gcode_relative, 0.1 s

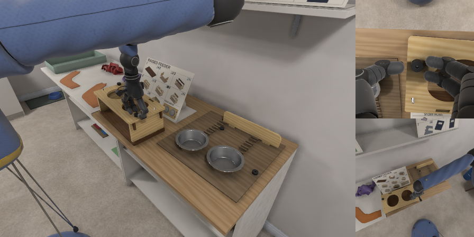R 605 -172 164, 0 0 -100, 23 97 0, 37, tips 0 -31 159, 15 29 160, -15 29 160. Base. Camera 55 -794 685, 68 48 -56, 58 -82 0

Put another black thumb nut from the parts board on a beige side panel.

G91 G1 X2.8 Y-13.1 Z11.9 A0.0 B0.0 C4.6 S39.9
